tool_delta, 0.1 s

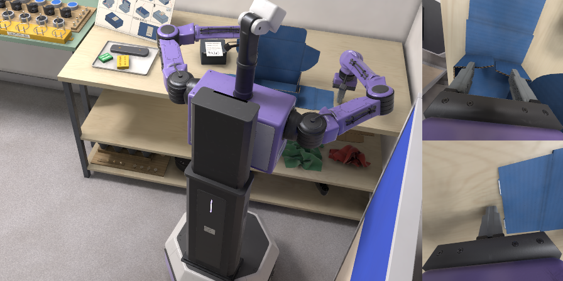R 623 1320 1598, 0 100 0, -98 0 21, 0. L 200 1257 1682, 0 100 -1, 19 1 98, 70. Base. Camera 2081, 3 71 71, 100 -4 0

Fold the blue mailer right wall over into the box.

R499507510 L500500508500500500501
